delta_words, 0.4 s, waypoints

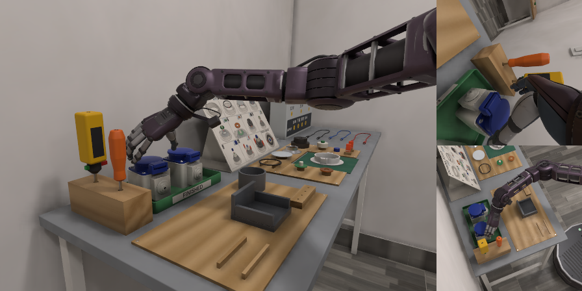R -153 168 636, -31 83 46, -75 9 -66, 81, tips 13 -15 101, 17 92 103, 4 95 103, -11 95 100, -24 92 82. Base. Camera 283, 0 23 97, 100 0 0

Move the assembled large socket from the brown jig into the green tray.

R right 55 up 49 near 30 tipnear 5 cw 9t500500500i500502499m500500501r500500500l500500500
